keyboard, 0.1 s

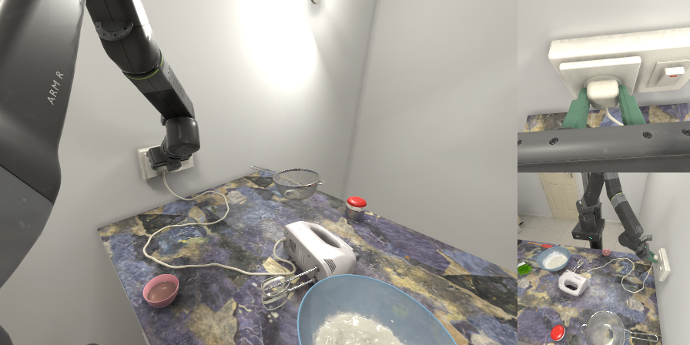R -307 285 702, -55 57 61, 74 0 67, 35. Camera 457, 0 40 91, 100 -1 0

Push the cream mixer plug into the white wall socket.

> d1 z21
